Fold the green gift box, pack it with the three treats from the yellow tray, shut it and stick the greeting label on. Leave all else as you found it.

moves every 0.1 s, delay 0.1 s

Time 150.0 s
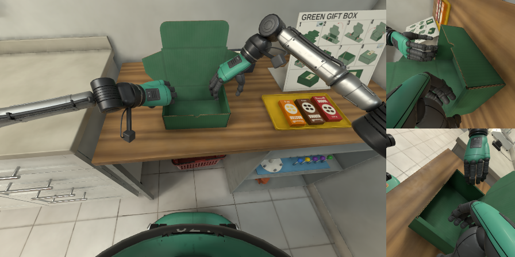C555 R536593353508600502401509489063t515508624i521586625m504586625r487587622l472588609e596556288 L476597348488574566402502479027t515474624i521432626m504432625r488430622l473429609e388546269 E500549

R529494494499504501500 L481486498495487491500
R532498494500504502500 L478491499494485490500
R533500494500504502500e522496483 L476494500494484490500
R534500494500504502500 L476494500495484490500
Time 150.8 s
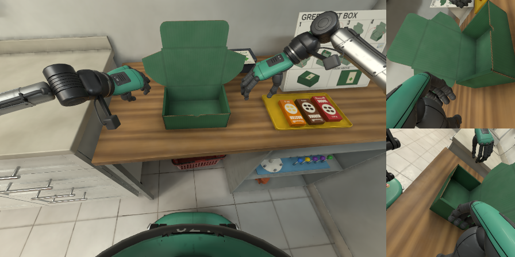C555 R562590347504600500400504501063t515508624i521586625m504586625r487587622l472588609e612553275 L457589346486587547424521439028t515475624i521432626m504432625r488430622l473429609e380542255 E500549

R527505496500503501500 L477487499495485491500
R524507496500503501500 L478485499495485491500
R521508496500503501500 L478482499495486491500
R518510496500502501500 L478479500495486491500
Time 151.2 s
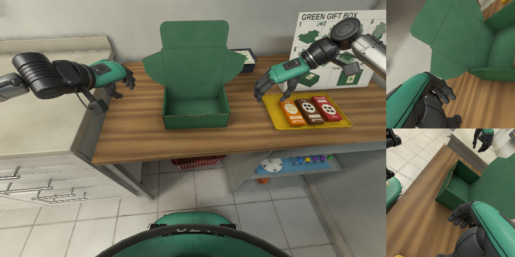C555 R573592345502600501400502506063t515508624i521586625m504586625r487587622l472588609e617553269 L448583346490592537442525422028t515475624i521432626m504431625r488430622l473429609e378539249 E500549

R516511497500502501500 L478478500495486491500
R516512498 L479478499495486491500
R515511498500502501500 L479477499495486491500
R515511497499502501500 L478477500495486492500
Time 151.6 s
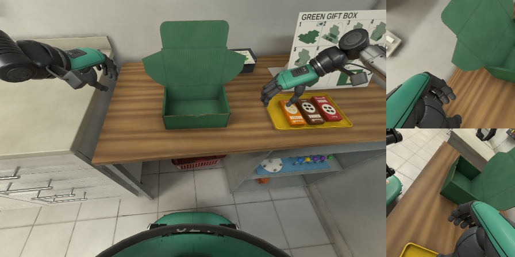C555 R580597344501600501400501508063t515508624i521586625m504586625r487587622l472588609e620553265 L439574345496596528463525411028t515475624i521432626m504431625r488430622l473429609e377535244 E500549

R516511497500502500500 L478477500495486492500
R515511497500502500500 L479478499495487492500
R509507498 L487487499497492495500
L496495500499497498500
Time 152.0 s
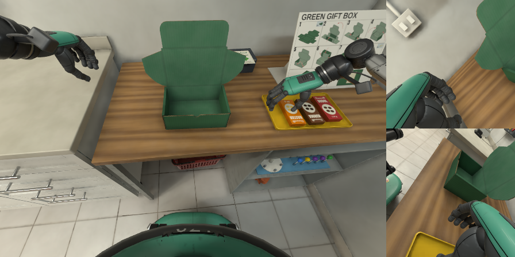C555 R586602343500600500401500511063t515508624i521586625m504586625r487587622l472588609e621554262 L430565345503598522484522404028t515475624i521432626m504431625r488430622l473429609e376533240 E500549

hold
L500500500
hold
hold
L500500499
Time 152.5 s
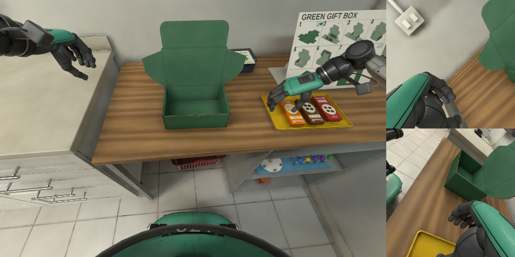C555 R586602343500600500401500511063t515508624i521586625m504586625r487587622l472588609e621554262 L430564345503598521485522404028t515475624i521432626m504431625r488430622l473429609e376532240 E500549

L501499498
R499500499 L501499497
hold
hold
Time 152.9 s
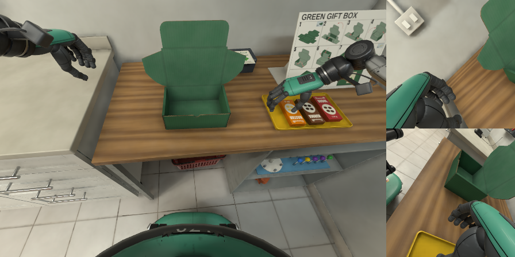C555 R586602343500600500401500511063t515508624i521586625m504586625r487587622l472588609e621554262 L430564344503598521485522404028t515475624i521432626m504431625r488430622l473429609e376532240 E500549

hold
B499497502
B498490506
B496479513
R503500499 B495467519
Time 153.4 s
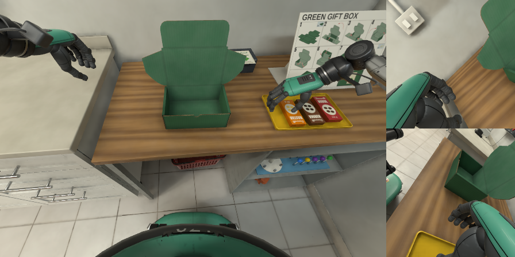C555 R586602343501600500401501511063t515508624i521586625m504586625r487587622l472588609e622554262 L430564344504598521485522404028t515475624i521432626m504431625r488430622l473429609e377532239 E500549

B493458524
B492453527
B492452529
B492453528
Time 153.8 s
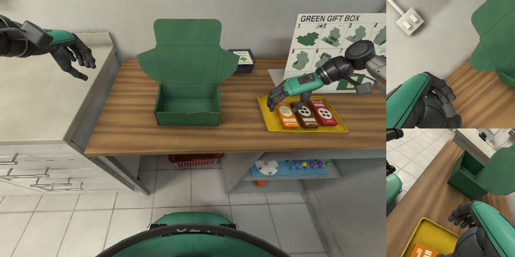C555 R586602343500600500401500511063t515508624i521586625m504586625r487587622l472588609e621554262 L430564344503598521485522404028t515475624i521432626m504431625r488430622l473429609e376532239 E500549

B493456526
B494463522
B495472517
B497483510
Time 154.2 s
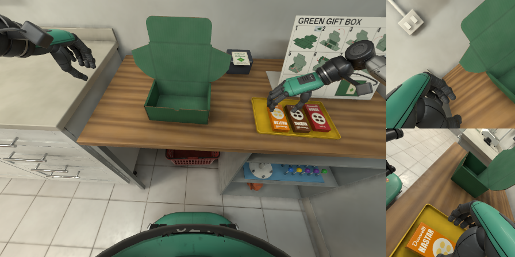C555 R586602343500600500401500511063t515508624i521586625m504586625r487587622l472588609e621554262 L430564344503598521485522404028t515475624i521432626m504431625r488430622l473429609e375532240 E500549

hold
hold
hold
hold
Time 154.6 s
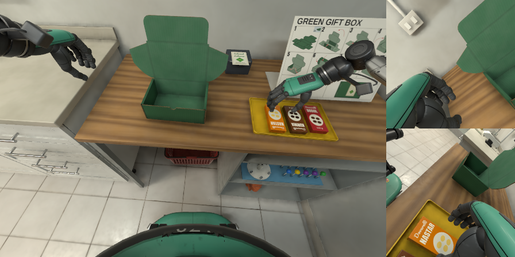C555 R586602343500600500401500511063t515508624i521586625m504586625r487587622l472588609e621554262 L430564344503598521485522404028t515475624i521432626m504431625r488430622l473429609e376532240 E500549

hold
hold
hold
hold
